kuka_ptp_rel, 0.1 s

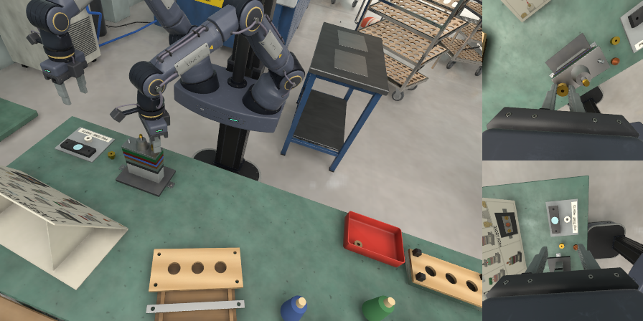R joints 13 24 1 83 -21 70 -96, 490 -369 1032, 0 0 -100, -100 0 0, 60. L joints -46 62 -25 63 6 69 167, 524 -87 973, -1 0 -100, -66 -75 1, 22. Torso joints 535. Base. Camera 1032 253 1576, -68 -10 -73, -30 94 16

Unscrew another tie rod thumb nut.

L: PTP_REL {A1 -2.79, A2 1.60, A3 -6.38, A4 0.06, A5 6.10, A6 0.63, A7 1.33}
L: GRIP(0.0)
